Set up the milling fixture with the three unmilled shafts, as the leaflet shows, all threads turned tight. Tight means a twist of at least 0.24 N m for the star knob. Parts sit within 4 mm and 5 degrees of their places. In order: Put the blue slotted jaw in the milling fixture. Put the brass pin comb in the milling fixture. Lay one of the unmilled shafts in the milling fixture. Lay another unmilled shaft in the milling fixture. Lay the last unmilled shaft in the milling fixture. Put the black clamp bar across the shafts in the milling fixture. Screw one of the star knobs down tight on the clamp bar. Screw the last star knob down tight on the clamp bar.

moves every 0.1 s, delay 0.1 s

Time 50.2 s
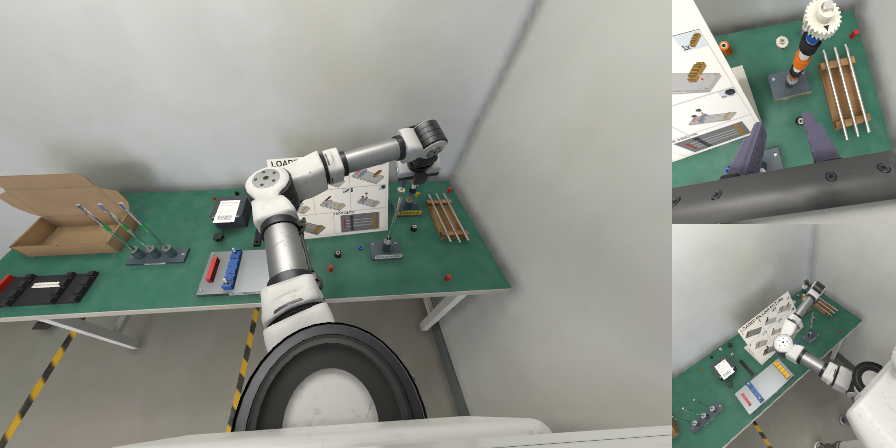C550 R573621395515590542598482502044e479576335 E497550

R546524519500499503500
R545525519500499505500
R544526518500499506500
R543527518500499507500
R540528517500499507500
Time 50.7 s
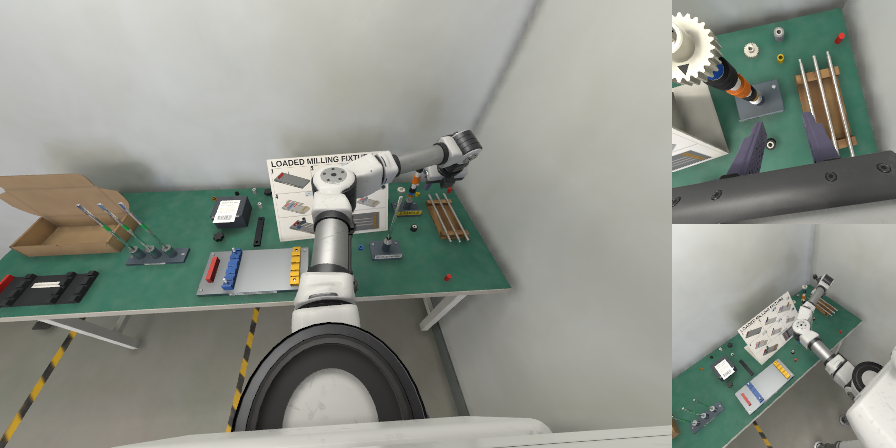C550 R598634405505591540600492504044e512579338 E497550

R534529515500499506500
R526528513501499505500
R516527509501499504500
R508523505501499503500
R503514503
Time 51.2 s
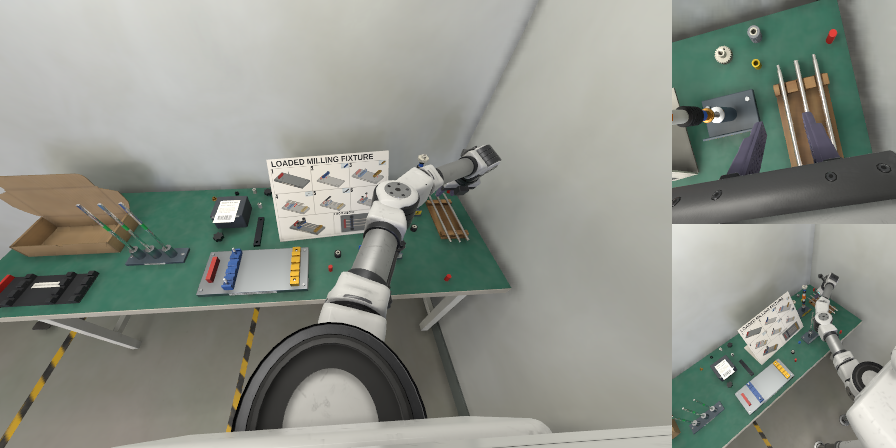C550 R608646410498591540600500506044e537584332 E497550

hold
hold
hold
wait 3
R500500501
hold
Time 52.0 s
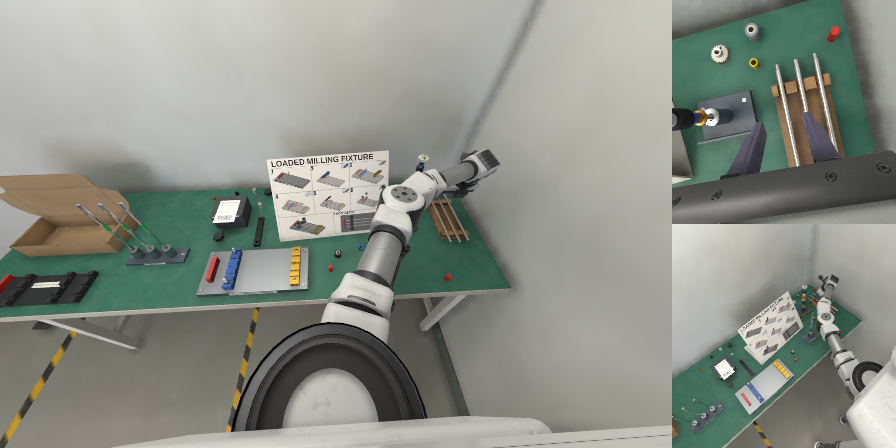C550 R608647410498591541600500506044e538584331 E497550

hold
hold
R500509490499500500474
R501519481
R501530479
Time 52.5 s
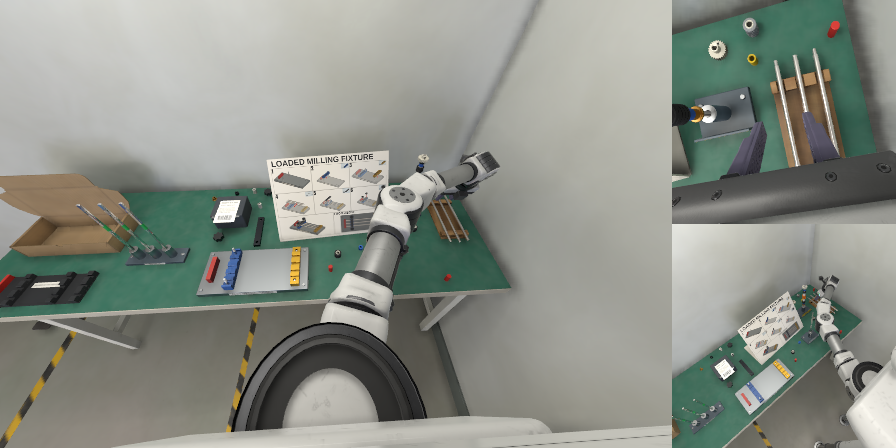C550 R608651406498592540600500506042e536586332 E497550

R500536483
R500536493
R500530503
R500522507
R500516506
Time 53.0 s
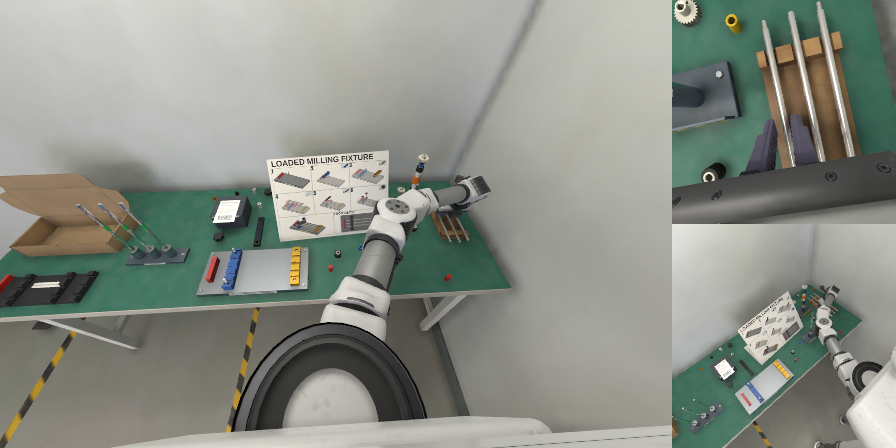C550 R608668403497592540600500506018e537594330 E497550

R500508504
hold
hold
hold
R500500500500500500482
hold
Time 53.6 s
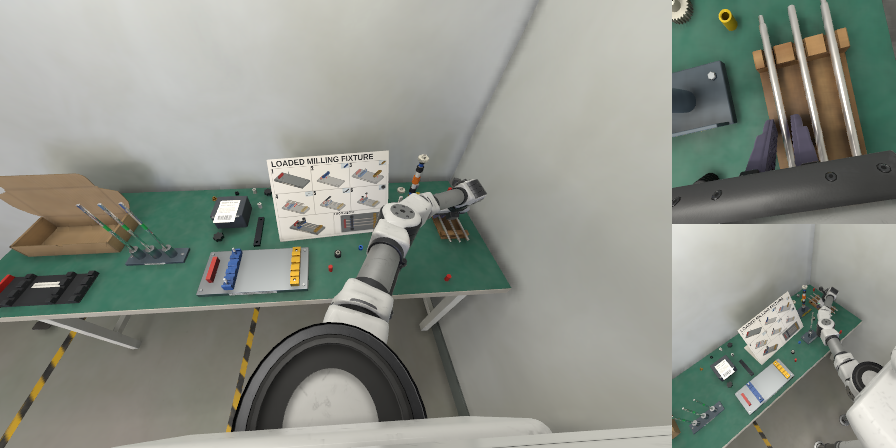C550 R608670405498592540600500506015e539595329 E497550

hold
hold
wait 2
R500495500
R500485500
R500472500
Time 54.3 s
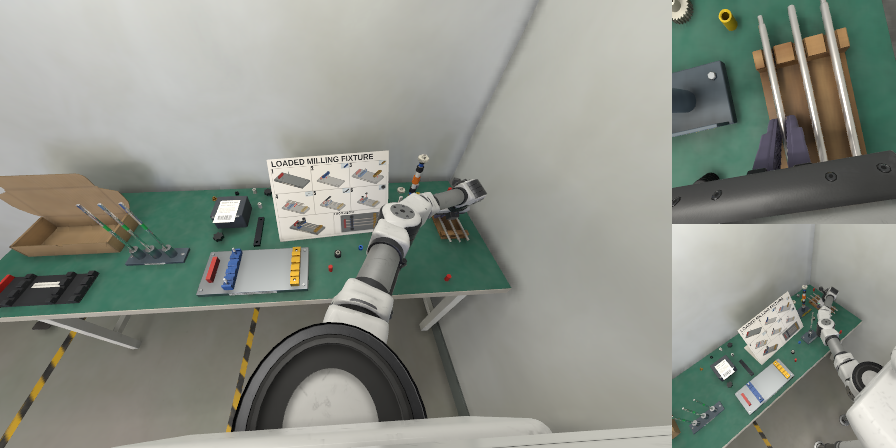C550 R608667404498592540600500506008e538594330 E497550

R499460500
R497452497500502500500
R491449494500505501500
R486449490500507502500
R481451487500509502500
